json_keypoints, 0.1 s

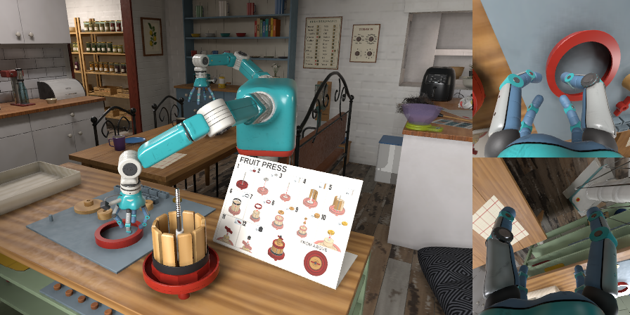R 394 -280 318, 0 0 -100, 0 100 0, 126, tips 0 -73 123, 72 0 123, 0 72 123, -72 0 123. L 376 685 76, 11 -7 -99, 96 25 9, 43, tips 0 29 123, 28 0 123, 0 -28 123, -28 0 123. Base. Camera -121 1615 632, 16 -94 -31, -99 -17 0
{"right": {"points": [393.8, -280.4, 438.5, 393.7, -353.4, 318.5, 393.6, -207.3, 318.5], "thumb": [0.0, -72.6, 123.2], "index": [72.4, 0.0, 123.3], "middle": [0.0, 72.4, 123.3], "ring": [-72.4, 0.0, 123.3]}, "left": {"points": [362.5, 693.0, 195.0, 406.5, 692.4, 79.0, 345.6, 676.8, 73.1], "thumb": [0.0, 28.5, 123.0], "index": [27.9, 0.0, 123.2], "middle": [0.0, -28.0, 122.9], "ring": [-28.4, 0.0, 123.0]}, "base": [0.0, 0.0, 0.000]}

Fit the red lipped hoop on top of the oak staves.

{"right": {"points": [393.6, -280.4, 438.5, 393.6, -353.4, 318.5, 393.5, -207.3, 318.5]}, "left": {"points": [364.9, 691.4, 179.6, 409.9, 691.9, 63.9, 349.1, 675.6, 57.6], "index": [28.0, 0.0, 123.1], "middle": [0.0, -28.1, 122.8], "ring": [-28.5, 0.0, 122.9]}}
